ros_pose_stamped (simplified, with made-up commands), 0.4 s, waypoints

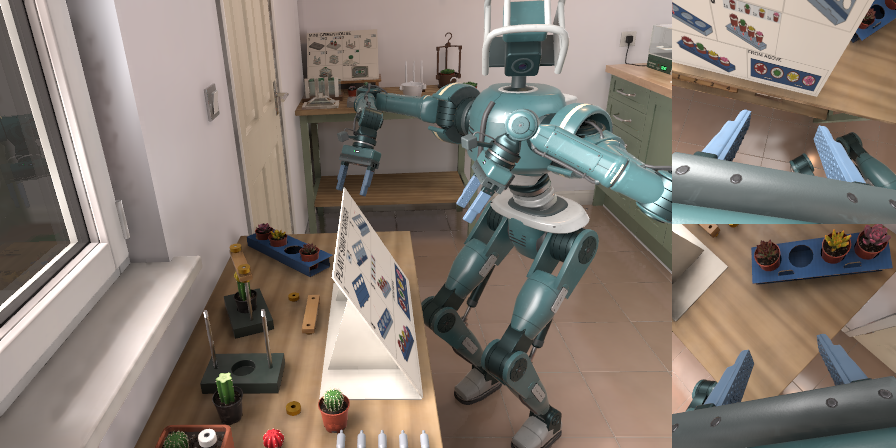R 424 -238 920, 47 16 -87, 34 -94 1, 75. L 421 215 1005, 41 -29 -87, -57 -82 0, 75. Base. Camera 1208 990 1475, -46 -78 -41, -85 53 -6
right_pose: {position: {x: 0.4241, y: -0.2385, z: 0.9199}, orientation: {x: -0.952, y: -0.166, z: -0.255, w: 0.041}}
right_gripper: {position: 0.0751}
left_pose: {position: {x: 0.4208, y: 0.2148, z: 1.0052}, orientation: {x: 0.921, y: -0.289, z: 0.248, w: 0.077}}
left_gripper: {position: 0.0751}
base: {forward: 0.0000, left: 0.0000, turn_left: 0.000}

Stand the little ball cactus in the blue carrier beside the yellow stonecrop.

right_pose: {position: {x: 0.4240, y: -0.2384, z: 0.9200}, orientation: {x: -0.952, y: -0.166, z: -0.255, w: 0.040}}
left_pose: {position: {x: 0.4204, y: 0.2147, z: 1.0054}, orientation: {x: 0.921, y: -0.289, z: 0.248, w: 0.077}}
base: {forward: 0.0166, left: 0.0356, turn_left: -0.051}
